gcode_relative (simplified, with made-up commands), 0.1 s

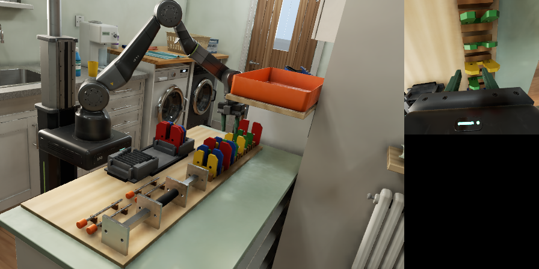R 533 335 121, 12 0 -99, 99 -1 12, 49. Base. Camera 1011 -914 573, -41 84 -35, 87 48 14

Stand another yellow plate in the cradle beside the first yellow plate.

G91 G1 X0.9 Y-0.4 Z-7.6
